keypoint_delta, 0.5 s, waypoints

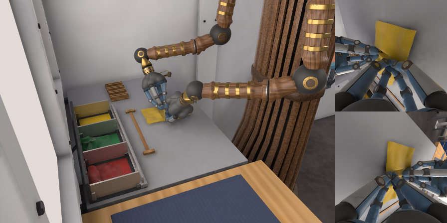R -36 770 1258, 38 76 -53, -26 -46 -85, 0, tips 0 -7 182, 8 4 183, -3 12 181, -15 5 181. L -6 772 1174, -39 75 53, 88 47 -2, 0, tips 0 9 179, 12 0 182, -1 -7 182, -15 -5 179. Base. Camera 794, -1 54 84, 100 2 0

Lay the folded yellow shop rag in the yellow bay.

R520482502465507490458508493t500519489i474496485m503476485r524494486 L481481498539510501539511511t500486491i475499484m501524486r521505488 B500500500
